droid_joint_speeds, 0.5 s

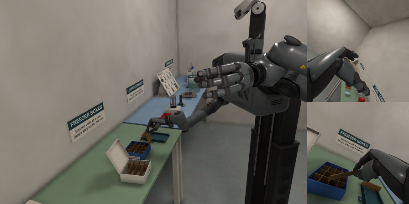R joints -25 29 -14 104 -59 -42 107, 479 -384 133, 55 -18 -82, 61 -58 54, 0, tips 16 42 123, 24 52 124, 6 45 64, -14 42 56. L joints -33 75 64 141 -143 58 -49, 485 350 634, 94 -31 -17, -34 -91 -24, 96, tips 17 13 122, 29 -106 123, 6 -107 125, -18 -107 121. Torso joints 781. Camera 711 795 757, -21 -92 -33, -97 25 -7

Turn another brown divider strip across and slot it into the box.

[0.20, 0.14, -0.16, -0.12, -0.23, 0.35, 0.04, 1.00, 0.000, 0.000, 0.000, 0.000, 0.000, 0.000, 0.000, 0.000, 0.000, 0.000, 0.000, 0.000, 0.00, 0.00, 0.00, 0.00, 0.00, 0.00, 0.00, 0.00, 0.000, 0.000, 0.000, 0.000, 0.000, 0.000, 0.000, 0.000, 0.000, 0.000, 0.000, 0.000, 0.000]
